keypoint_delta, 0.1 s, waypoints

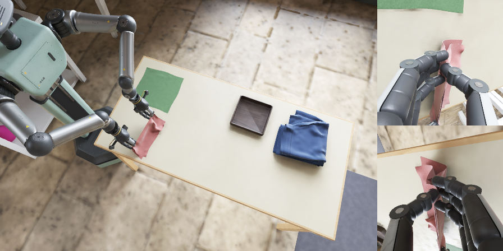R -380 1369 444, 33 93 -17, -83 37 41, 0, tips 0 -11 144, 23 -3 144, 0 5 149, -23 -4 145. L -285 1368 631, 33 93 -17, 84 -37 -41, 0, tips 0 9 144, 23 3 144, 0 -8 149, -23 3 145. Base. Camera 1443, -3 93 38, 100 3 0

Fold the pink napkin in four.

R499504499490505506490503506t500507497i500500500m500490496r500498500 L493507504504498498504498498t500492496i500501499m500511495r500501500 B500501500
